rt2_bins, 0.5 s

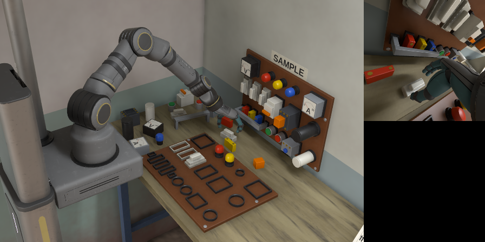R 601 14 52, 13 11 -99, 64 -77 0, 57, tips 12 4 105, 17 74 105, 4 75 105. Base. Camera -361 -1138 1081, 45 70 -56, 84 -54 0

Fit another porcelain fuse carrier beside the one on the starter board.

0 128 128 130 123 134 177 74 128 128 128 128 128 128 128 128 128 128 128 128
